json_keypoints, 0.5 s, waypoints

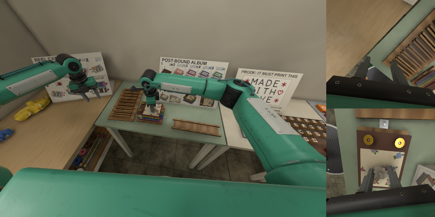R 558 98 880, 1 0 -100, 99 15 1, 33. L 557 438 944, 1 -1 -100, 46 -89 1, 49. Camera 132 7 1392, 64 4 -77, 6 -100 0
{"right": {"points": [557.3, 98.9, 1000.0, 531.9, 94.4, 879.8, 584.2, 102.5, 880.1]}, "left": {"points": [556.8, 439.1, 1064.0, 573.5, 407.6, 944.2, 541.4, 469.3, 943.7]}}

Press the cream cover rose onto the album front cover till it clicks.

{"right": {"points": [557.2, 98.5, 1001.8, 534.9, 94.9, 881.7, 581.2, 102.0, 882.0]}, "left": {"points": [556.5, 439.2, 1063.9, 573.2, 407.8, 944.2, 541.2, 469.5, 943.7]}}
